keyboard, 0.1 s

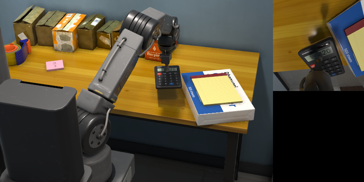R 95 896 1565, 1 100 8, 98 0 -21, 0. Base. Camera 1001, -1 54 84, 100 3 0

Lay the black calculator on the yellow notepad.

> d24 s5 q1
